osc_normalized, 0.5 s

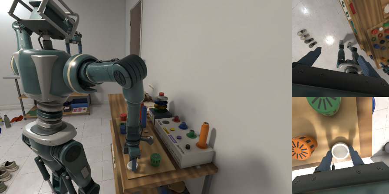R 69 -460 32, 1 0 -100, -73 -68 0, 50. L 353 221 504, 0 0 -100, 0 -100 0, 110. Base. Camera -439 -755 583, 86 40 -32, 44 -90 5

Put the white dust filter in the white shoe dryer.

[0.411, -0.030, 0.347, 0.000, 0.000, 0.000, 0.30, 0.000, 0.000, 0.000, 0.000, 0.000, 0.000, -1.00, 0.000, 0.000, 0.000]
